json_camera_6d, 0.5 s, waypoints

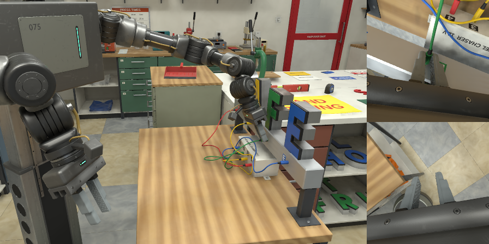R -167 178 578, 38 89 23, -31 36 -88, 28. L 304 60 1117, 41 89 18, -12 -14 98, 10. Base. Camera 637, 0 -93 -38
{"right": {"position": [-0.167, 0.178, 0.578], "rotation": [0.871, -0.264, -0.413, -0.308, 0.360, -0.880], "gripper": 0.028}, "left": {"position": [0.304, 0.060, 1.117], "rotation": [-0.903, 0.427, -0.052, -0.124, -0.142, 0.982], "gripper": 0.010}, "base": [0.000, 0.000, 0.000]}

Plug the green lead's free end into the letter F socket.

{"right": {"position": [-0.167, 0.178, 0.577], "rotation": [0.871, -0.264, -0.414, -0.309, 0.361, -0.880], "gripper": 0.028}, "left": {"position": [0.305, 0.061, 1.117], "rotation": [-0.903, 0.427, -0.052, -0.124, -0.142, 0.982], "gripper": 0.028}, "base": [0.000, 0.000, 0.000]}
